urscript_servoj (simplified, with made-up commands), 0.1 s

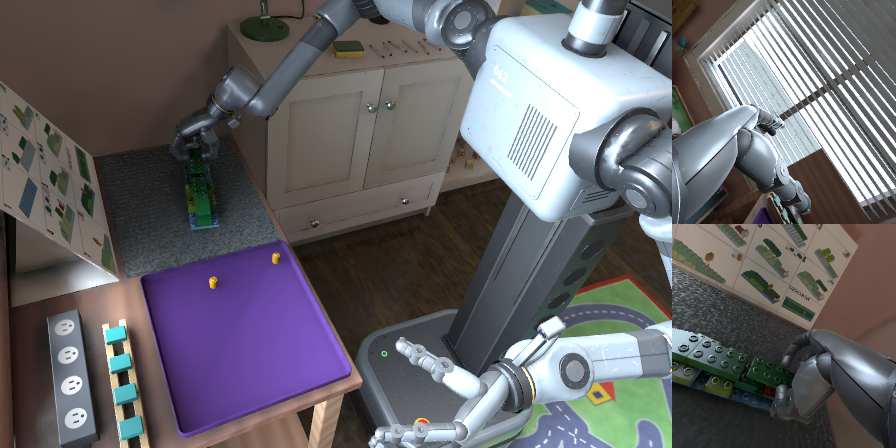R joints 39 85 -77 92 36 -26 78, 584 -484 56, 3 3 -100, 95 -31 2, 14, tips 17 24 108, 26 66 109, 6 44 66, -13 42 58. L joints -31 33 1 130 -25 -11 150, 499 320 296, 78 -62 2, -62 -78 8, 96, tips 17 13 122, 29 -106 123, 6 -107 125, -18 -107 121. Torso joints 647. Base. Camera 731 543 849, -34 -63 -70, -92 38 10
right: servoj([0.6805, 1.4774, -1.3393, 1.6126, 0.6349, -0.4469, 1.3635])
right: rq_move(217)
right: set_thumb([0.017, 0.024, 0.108])
right: set_index([0.026, 0.066, 0.109])
right: set_middle([0.006, 0.044, 0.066])
right: set_ring([-0.013, 0.042, 0.058])
left: servoj([-0.5447, 0.5677, 0.0220, 2.2642, -0.4333, -0.1939, 2.6172])
left: rq_move(0)
left: set_thumb([0.017, 0.013, 0.122])
left: set_index([0.029, -0.106, 0.123])
left: set_middle([0.006, -0.107, 0.125])
left: set_ring([-0.018, -0.107, 0.121])
set_torso([0.647])
set_base([0.000, 0.000, 0.0000])

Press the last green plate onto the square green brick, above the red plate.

right: servoj([0.6726, 1.4715, -1.3337, 1.6090, 0.6183, -0.4480, 1.3750])
right: rq_move(228)
right: set_thumb([0.017, 0.026, 0.106])
right: set_index([0.026, 0.062, 0.108])
right: set_ring([-0.013, 0.041, 0.059])
